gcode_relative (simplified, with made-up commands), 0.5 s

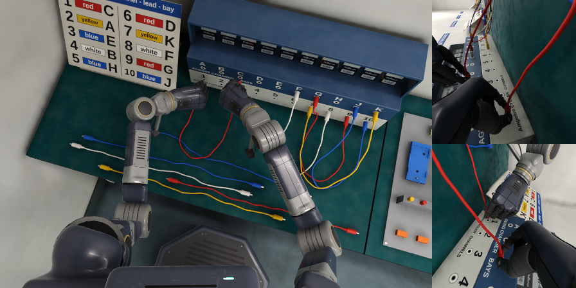R 612 77 131, 83 3 -56, -1 100 3, 1, tips 14 35 124, 16 58 126, 7 45 64, -10 43 57, -22 41 51. L 615 196 50, 83 -1 -56, -2 100 -4, 1, tips 15 -35 124, 16 -58 126, 7 -45 64, -10 -43 57, -22 -42 52. Base. Camera 149 -10 1148, 27 9 -96, 29 -96 -1

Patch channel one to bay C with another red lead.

T1 G91 G1 X0.0 Y0.0 Z0.0 A0.0 B0.0 C0.0 S0.0
T2 G91 G1 X6.6 Y0.2 Z0.6 A0.1 B-0.4 C0.2 S0.0
T2 M100 (thumb) 0.3 -1.4 -0.2
T2 M100 (index) 0.8 1.0 -0.9
T2 M100 (middle) 0.0 0.0 -1.1
T2 M100 (ring) 0.1 0.1 -1.0
